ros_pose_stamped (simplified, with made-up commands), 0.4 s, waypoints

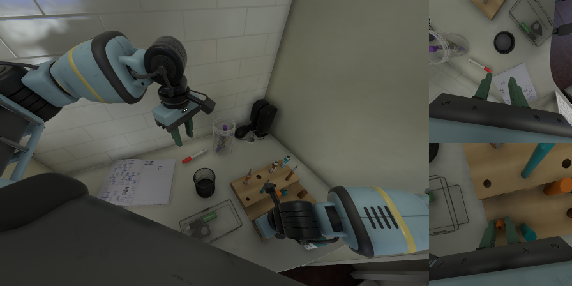R 362 -85 23, 18 17 -97, 70 -72 0, 20. L 436 208 265, 0 1 -100, -95 31 0, 36. Base. Head 19 48. Camera 184 26 571, 63 22 -74, 32 -95 0
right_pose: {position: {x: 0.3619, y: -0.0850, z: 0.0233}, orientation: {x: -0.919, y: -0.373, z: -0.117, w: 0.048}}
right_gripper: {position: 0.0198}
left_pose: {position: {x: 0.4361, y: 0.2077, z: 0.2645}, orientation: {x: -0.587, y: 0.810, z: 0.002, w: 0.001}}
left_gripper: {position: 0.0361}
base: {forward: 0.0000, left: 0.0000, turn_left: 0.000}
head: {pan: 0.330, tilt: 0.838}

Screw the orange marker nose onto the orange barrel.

right_pose: {position: {x: 0.3744, y: -0.0775, z: 0.0665}, orientation: {x: -0.919, y: -0.372, z: -0.119, w: 0.049}}
right_gripper: {position: 0.0004}
left_pose: {position: {x: 0.4363, y: 0.2075, z: 0.2645}, orientation: {x: -0.734, y: 0.679, z: 0.003, w: 0.000}}
base: {forward: -0.0001, left: 0.0001, turn_left: 0.000}
head: {pan: 0.327, tilt: 0.837}
